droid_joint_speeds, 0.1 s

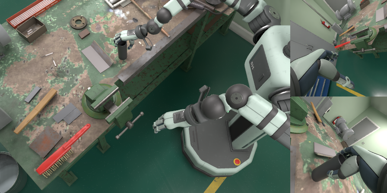R joints 115 32 36 86 22 23 -34, 676 -254 949, 29 -3 -96, 95 -7 29, 52, tips 13 7 105, 18 72 105, 3 72 105, -10 72 102. L joints 156 42 47 107 62 -14 -29, 507 243 1174, 0 0 -100, -100 0 0, 81, tips 13 10 103, 18 -89 104, 3 -89 105, -11 -90 102. Torso joints 747. Camera 641 539 2002, -6 -44 -90, -100 3 5

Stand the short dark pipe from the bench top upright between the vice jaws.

[0.00, 0.00, 0.00, 0.00, 0.00, 0.00, 0.00, 0.42, 0.000, 0.013, 0.000, 0.000, -0.013, 0.000, 0.000, 0.026, 0.001, 0.000, -0.015, 0.000, 0.00, 0.00, 0.00, 0.00, 0.00, 0.00, 0.00, 0.00, 0.000, 0.000, 0.000, 0.000, 0.000, 0.000, 0.000, 0.000, 0.000, 0.000, 0.000, 0.000, 0.000]
